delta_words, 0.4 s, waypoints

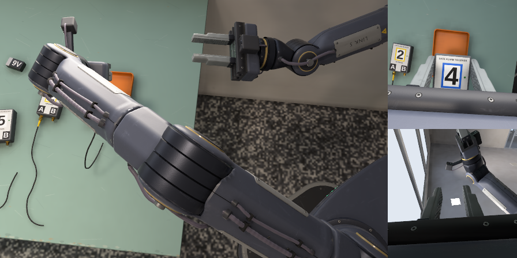R 6 704 432, -97 -23 -4, 2 8 -100, 32. L -225 796 420, 4 90 43, 100 -1 -7, 54. Camera 975, 0 94 34, 100 0 0

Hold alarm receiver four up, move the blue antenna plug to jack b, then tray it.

R right 0 L right 1 down 78 away 26 tipaway 0 close 10
